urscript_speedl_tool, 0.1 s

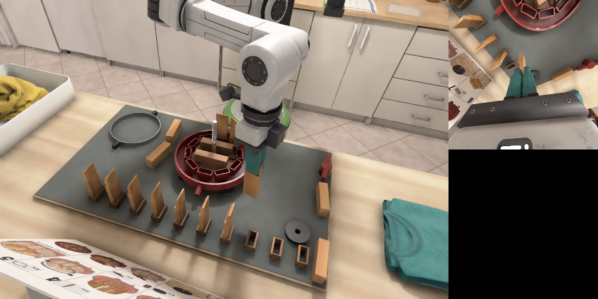R 84 423 401, 4 100 -3, 59 0 80, 7. Base. Camera 614, 3 69 72, 100 -5 0

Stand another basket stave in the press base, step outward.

speedl(in_tool([0.053, 0.097, -0.005, -0.10, -0.08, -1.67]), a=5)
rq_move(255)
set_base([0.000, 0.000, 0.00])
